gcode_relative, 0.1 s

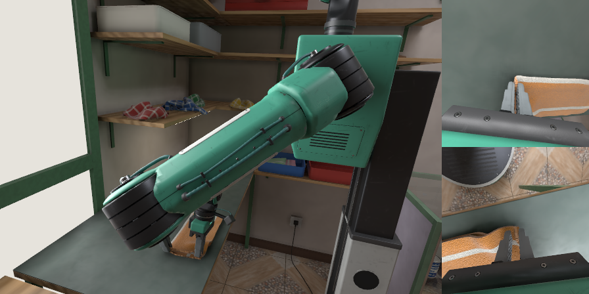R 380 131 822, 5 17 -98, -2 99 17, 13. L 485 155 826, -23 -22 -95, 3 -97 22, 5. Base. Camera 127 768 1387, 28 -92 -28, -95 -31 5

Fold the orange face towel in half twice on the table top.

T1 G91 G1 X-0.2 Y-0.3 Z0.0 A0.0 B0.0 C0.0 S13.3
T2 G91 G1 X0.0 Y0.0 Z0.0 A0.0 B0.0 C0.0 S4.9
